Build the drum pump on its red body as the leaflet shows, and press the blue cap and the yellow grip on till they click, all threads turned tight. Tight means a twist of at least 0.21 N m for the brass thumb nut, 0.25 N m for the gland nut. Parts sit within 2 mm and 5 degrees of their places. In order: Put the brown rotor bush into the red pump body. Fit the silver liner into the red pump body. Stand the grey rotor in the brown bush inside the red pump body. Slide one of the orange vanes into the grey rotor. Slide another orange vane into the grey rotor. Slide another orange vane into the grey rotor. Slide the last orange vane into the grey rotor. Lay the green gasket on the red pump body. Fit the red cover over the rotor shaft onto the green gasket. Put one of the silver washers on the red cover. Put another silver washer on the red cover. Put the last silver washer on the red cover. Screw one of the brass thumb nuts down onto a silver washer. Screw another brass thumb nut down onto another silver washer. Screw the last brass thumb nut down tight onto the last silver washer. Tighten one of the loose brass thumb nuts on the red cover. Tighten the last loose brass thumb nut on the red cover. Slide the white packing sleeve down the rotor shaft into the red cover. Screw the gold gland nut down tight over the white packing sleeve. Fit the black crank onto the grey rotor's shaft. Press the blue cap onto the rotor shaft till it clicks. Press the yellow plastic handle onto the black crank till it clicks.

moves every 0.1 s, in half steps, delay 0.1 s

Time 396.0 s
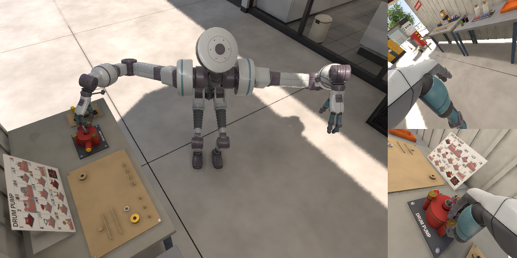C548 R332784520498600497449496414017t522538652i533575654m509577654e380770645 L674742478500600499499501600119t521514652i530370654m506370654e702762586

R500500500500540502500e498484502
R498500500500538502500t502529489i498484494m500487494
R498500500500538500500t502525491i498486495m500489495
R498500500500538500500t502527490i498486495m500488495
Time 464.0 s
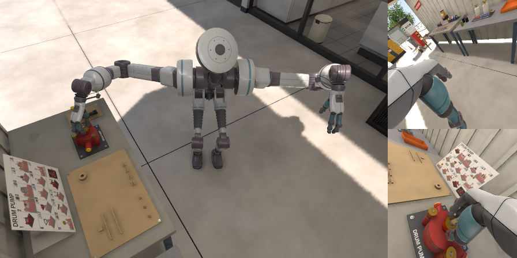C548 R332780503499600497463497407033t519531653i535584655m509584654e371765631 L674742478500600499499501600119t521514652i530370654m506370654e703763586

R500500500500518502500
R500500500500512500500
R498500500500510500500
R498500500500510500500
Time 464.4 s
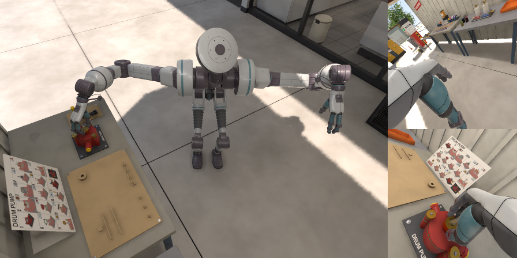C548 R332780503498600496451496413033t519531653i535583655m509584654e371764632 L674742478500600499499501600119t521514652i530370654m506370654e703763586

R500500500500510500500t510534489i496482494
R500500500500510500500
R498500500500510500500
R498500500500510500500
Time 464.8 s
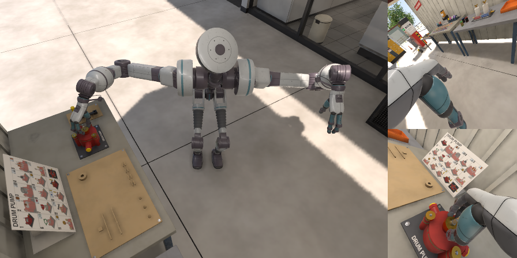C548 R332780503498600497445496416033t518531653i535583655m509584654e371764632 L674742478500600499499501600119t521514652i530370654m506370654e703763586

R498500500500512500500t512534489
R500500500500500500500
hold
hold
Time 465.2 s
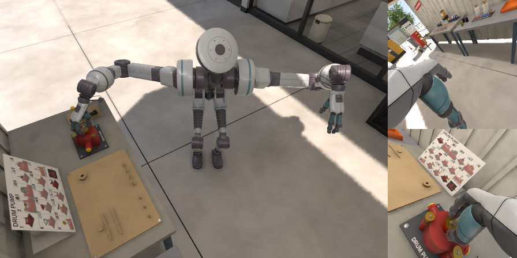C548 R332780503498600497443496418033t519530653i535583655m509584654e371764632 L674742478500600499499501600119t521514652i530370654m506370654e703763586

hold
hold
R500500500500500500500t509528492i497485496m499487496
Rt503511498i499494499m500495499
Rt499500500i500501500m501500500
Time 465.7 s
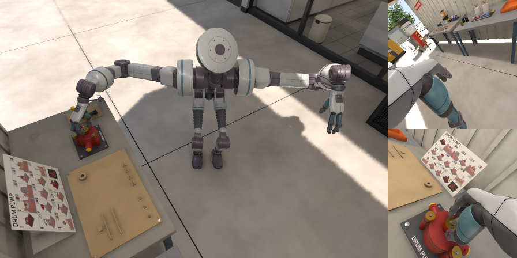C548 R332780503498600497445496417033t520530653i535584655m508584654e371764632 L674742478500600499499501600119t521514652i530370654m506370654e703763586

R500500500500504500500t500499500m500501500
Ri500501500
R500500500500500500500t501500500m500501500
R500490500500500500500t501498500i500502500m500502500
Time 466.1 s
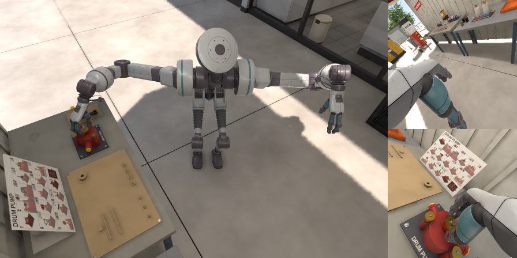C548 R332780503498600497444496417038t519528653i535586655m509586655e371764632 L674742478500600499499501600119t521514652i530370654m506370654e703763586

R500480500t501494499i499506499m500506499
R500476500t501491499i499511499m500509499
R500480500t501492500i499509500m500509500
R500488500t501496500m500505500
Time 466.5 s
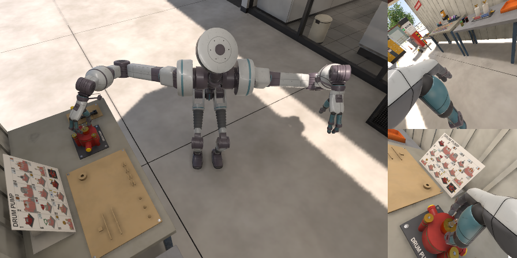C548 R332776503498600497444496418052t521521652i534594654m509593654e370764631 L674742478500600499499501600119t521514652i530370654m506370654e703763586

hold
Rt500501501
hold
R500496502t500502500i500498500m500499500
R497480506500496500500t500505500i500495500m500495500
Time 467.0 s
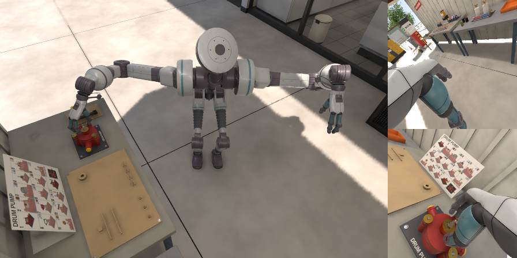C548 R332775503498600497444496418057t521519653i534597655m509596654e370763630 L674742478500600499499501600119t521514652i530370654m506370654e703763586

R494458511500490500500t500505500i500495500m500492500
R488438524500480500500t500504500i500495500m500495500e497492495
R481432541500472500500t500504500i500495500m500495500
R472460560500468500500t500504500i500495500m500497500
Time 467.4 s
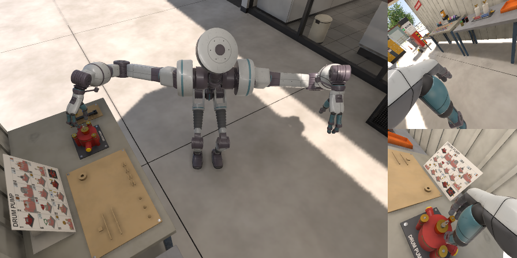C548 R330765507498600497453496412045t521524653i534591655m509590654e370763629 L674742478500600499499501600119t521514652i530370654m506370654e703763586

R463500575500468500500t500504500
R460534581500472498500t500500499i500499500m501500500
R463552577500476498500t500508498i499495499m500496499
R464560573500476500500t500501500i500499500m500499500
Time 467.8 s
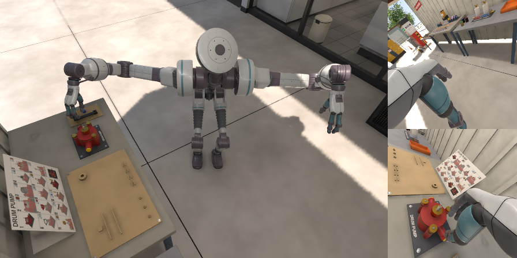C548 R323766523499600496474496403039t522528653i534587655m509587654e373768635 L674742478500600499499501600119t521514652i530370654m506370654e703763586

R464560573500476500500t500504500i500497500m500498500e527526535
R463560575502478500500t501513498i499494499m500494499
R463560575502478500500t500499500i500501500m500501500
R466558569502478500500t500496501
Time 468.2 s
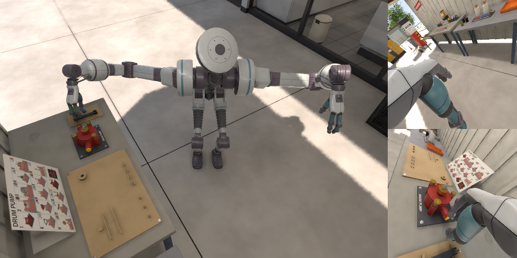C548 R315779540500600496492496400025t522537652i533581654m509582654e379774642 L674742478500600499499501600119t521514652i530370654m506370654e703762586

R470550562502480500500
R478536545500486500500m500502501
R487524530500490498500i500501500
R493512515
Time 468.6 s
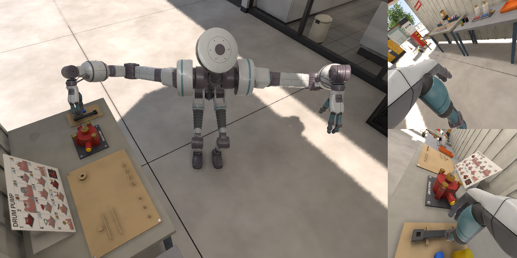C548 R309789552500600495505495400036t522530653i534585654m509586654e382779645 L674742478500600499499501600119t521514652i530370654m506370654e703763586

hold
hold
hold
hold
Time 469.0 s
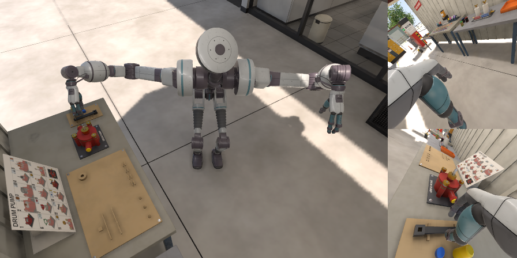C548 R309790553501600496506496400036t522530653i533586654m509587655e382779645 L674742478500600499499501600119t521514652i530370654m506370654e703763586

R504504503500488502500
R505508505500474502500
R507512507500468500500
R507512507502468500500
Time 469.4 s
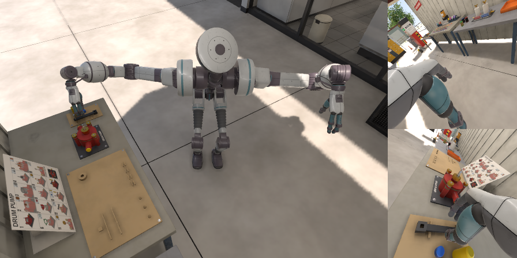C548 R310791553500600495519496402036t522530653i533586654m509587655e382779644 L674742478500600499499501600119t521514652i530370654m506370654e703763586

R509510506502468500500
R509510506500468500500e486488486
R507512505500468500500
R507514505502470500500
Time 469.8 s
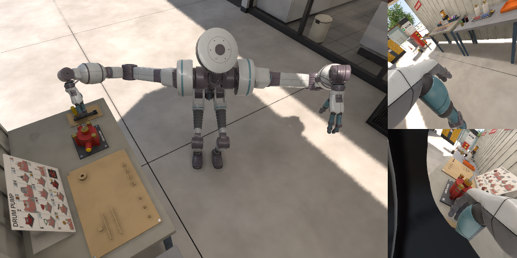C548 R312794555501600496542496409036t522530653i533586654m509587655e379778641 L674742478500600499499501600119t521514652i530370654m506370654e703763586

R506522503502482500500
R502532502
R500534502
R500526500
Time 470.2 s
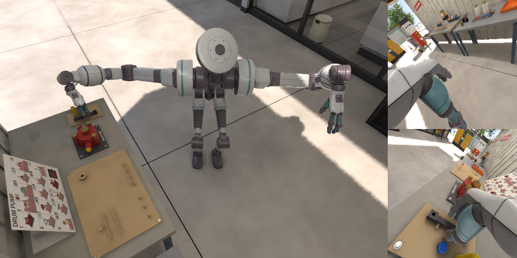C548 R313799556501600497552497415036t522530653i533586654m509587655e378779639 L674742478500600499499501600119t521514652i530370654m506370654e703763586

R500516498
hold
hold
hold
Rt500504500i500497500m500496500
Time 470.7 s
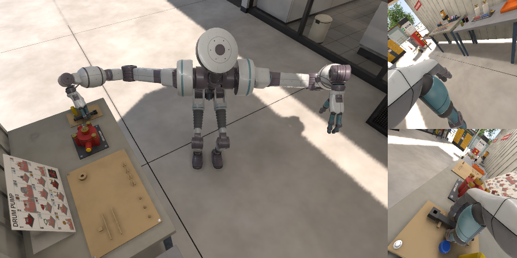C548 R313802556501600497552497415036t522530653i533586654m509587655e379780639 L674742478500600499499501600119t521514652i530370654m506370654e703763586

Rt500506500i500496500m500494500
Ri500496500
R500500500500498500500t500505500i500496500m500494500
Rt500504500i500496500m500494500
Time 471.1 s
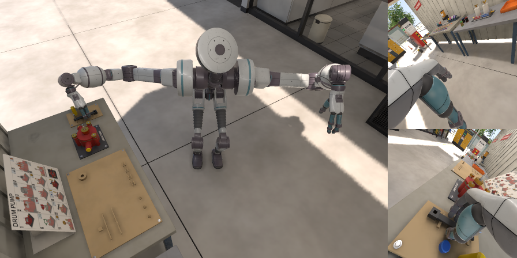C548 R313802556501600497552497415026t522535653i533582654m509581655e379780639 L674742478500600499499501600119t521514652i530370654m506370654e703763586

Rt500504500i500496500m500494500
Rt500504500i500496500m500494500
Rt500501500i500496500m500500499
Rt500499500i500496500m500501499
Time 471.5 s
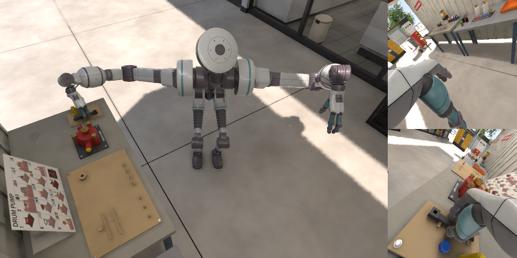C548 R313802556501600497553496415018t522538654i534577654m509575655e379780639 L674742478500600499499501600119t521514652i530370654m506370654e703763586

Rt500501499i500501500m500498499
Rt501512497i499496499m500492498
Rt502524493i499491497m499488496
Rt503531489i498486495m499485494
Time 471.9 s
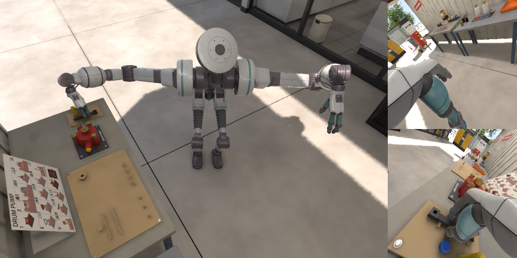C548 R313802556501600497553497415016t522539653i533576655m509574654e379780639 L674742478500600499499501600119t521514652i530370654m506370654e703763586

hold
hold
Rm498485493
R500490500
R500472500
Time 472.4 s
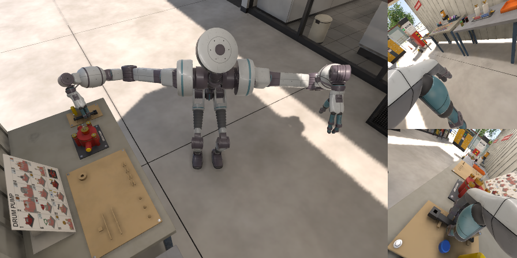C548 R313802556501600497553496415014t522541653i533576654m509574655e379780639 L674742478500600499499501600119t521514652i530370654m506370654e703763586

R503460494500506500500
R506456487500514500500e495482503
R507458481500522500500e499488506
R508464475500530500500e505498509
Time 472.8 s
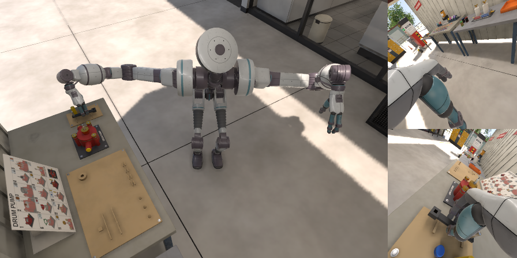C548 R313794554501600497546497411014t522540653i533576654m509574655e378778639 L674742478500600499499501600119t521514652i530370654m506370654e703763586

R509470473500534500500e508504511
R509472471500536500500e506500511
R509472469498536500500e510498516
R509472469498536500500
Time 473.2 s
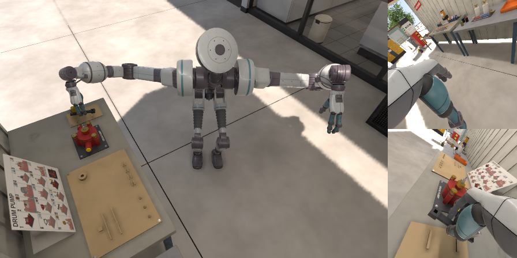C548 R315787547501600497522497402014t522540653i533576654m509574655e379777641 L674742478500600499499501600119t521514652i530370654m506370654e703763586

R509472469498536500500
R509472469498536502500t502528489
R511472469500536502500
R511472469500536500500
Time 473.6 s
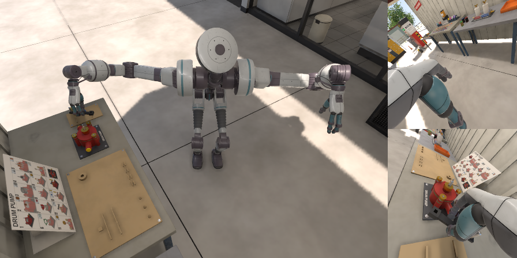C548 R317781540499600497494497400014t522541653i533576654m509574655e380776644 L674742478500600499499501600119t521514652i530370654m506370654e703763586

R509470467498536500500
R509472467498536502500
R511470467500534502500
R512466463500534500500e489470494
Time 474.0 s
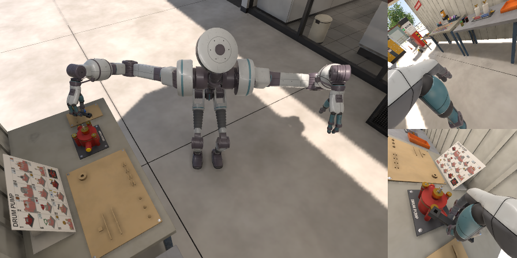C548 R319775533498600497467497406014t522541653i533576654m509574655e380773644 L674742478500600499499501600119t521514652i530370654m506370654e703763586

R513466460500534500500
R513470460500536500500
R510474461500536502500
R510480465500536502500
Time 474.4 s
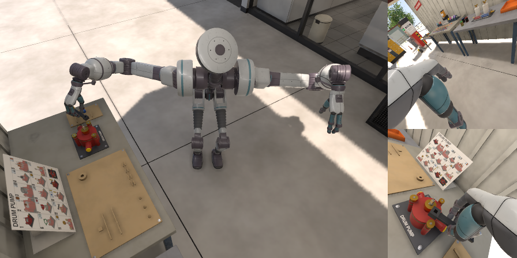C548 R321768525498600498443497418014t522541653i533576654m509574655e377766641 L674742478500600499499501600119t521514652i530370654m506370654e703763586

R509484469500534500500t501528490
R509490473500534500500
R508496477500536500500
R505502481500536500500e487480482
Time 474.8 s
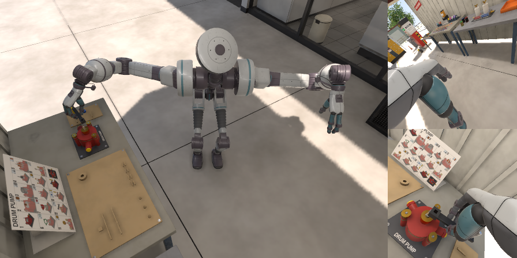C548 R323765518497600498423497436014t522540653i533575654m508574655e373762636 L674742478500600499499501600119t521514652i530370654m506370654e703763586

R504502487500526502500e492484489
Re497492495
hold
hold
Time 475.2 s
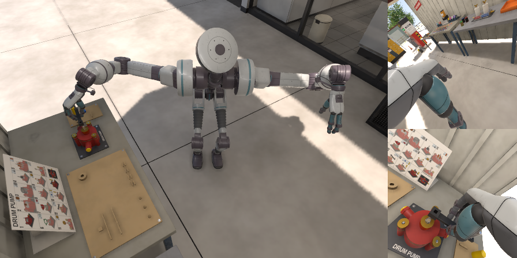C548 R324765516496600499414496448014t521540653i533575654m508574655e371759633 L674742478500600499499501600119t521514652i530370654m506370654e703763586

R500500500
R502500498500498500500
R504498499502494500500
R504496499502494500500
R502498500500496500500
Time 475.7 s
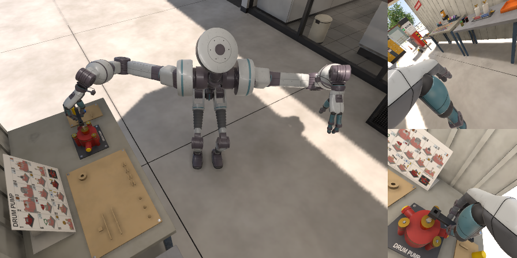C548 R324765516496600499416496446014t521540653i533575654m508574655e371759633 L674742478500600499499501600119t521514652i530370654m506370654e703763586

hold
hold
R500498500
hold
hold
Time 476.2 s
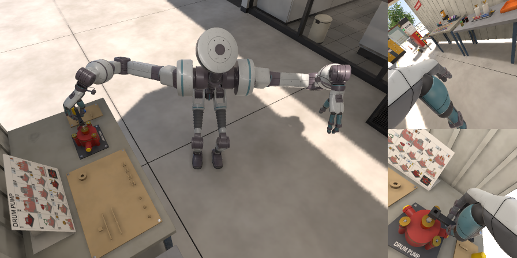C548 R324765516496600499417496445014t521540653i533575654m508574655e371759633 L674742478500600499499501600119t521514652i530370654m506370654e703762586

Rt502528490m499484492
R500498500
hold
hold
hold
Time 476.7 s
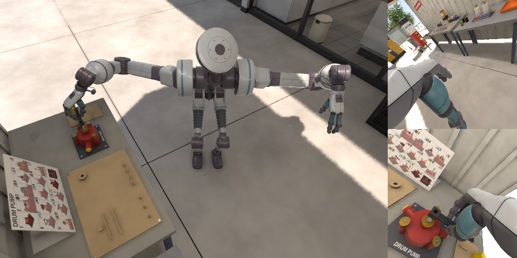C548 R324765516496600499417496445014t521540653i533575654m508574654e371759633 L674742478500600499499501600119t521514652i530370654m506370654e703762586

hold
R502502498
R502504498
R500506500
R500506500
R500508500
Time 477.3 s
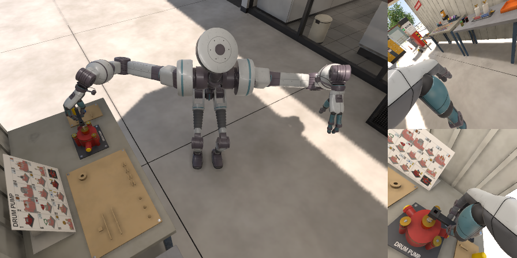C548 R325766516496600499417496445014t521540653i533575654m508574654e371759633 L674742478500600499499501600119t521514652i530370654m506370654e703762586

R500510500
R500510500
R500510500
R500510500500502500500
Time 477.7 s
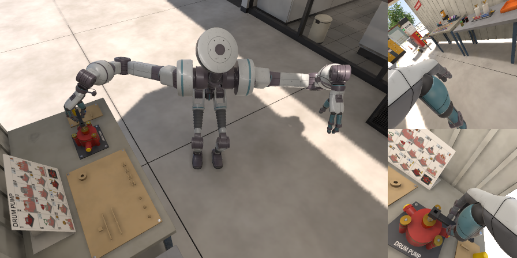C548 R325768516496600499417496445014t521540653i533575654m508574654e371759634 L674742478500600499499501600119t521514652i530370654m506370654e703762586

R500510500
R500510500
R500510500
R500510500
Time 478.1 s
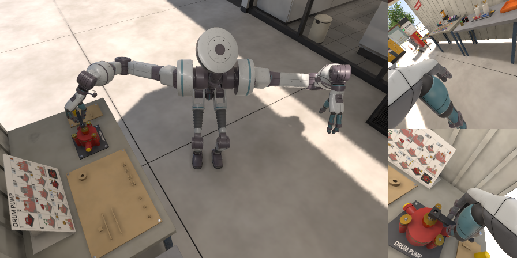C548 R325770516496600499416496446014t521540653i533575654m508574654e372760634 L674742478500600499499501600119t521514652i530370654m506370654e703762586

R500510500
R500512500
R500510500
R500508500
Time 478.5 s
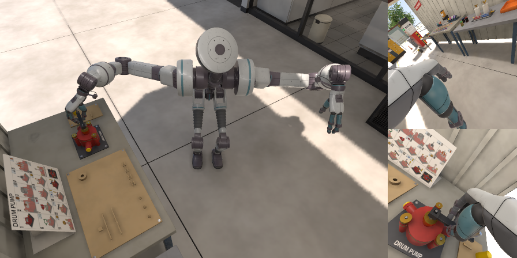C548 R324773516496600499416497446014t521540653i533575654m508574654e372760635 L674742478500600499499501600119t521514652i530370654m506370654e703763586

R500506500
hold
hold
hold
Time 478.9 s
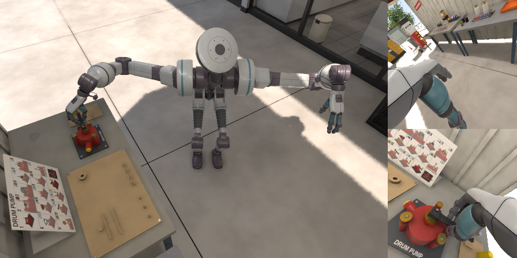C548 R324774516496600499416496446014t521540653i533575654m508574654e373761635 L674742478500600499499501600119t521514652i530370654m506370654e703762586

R500500500t501514496i499494498m500492496
R500500500500498500500t499500500i500499500m500499500
Rt500499500i500501500m500501500
Ri500501500
R502500500t500500499i500501500m500501500
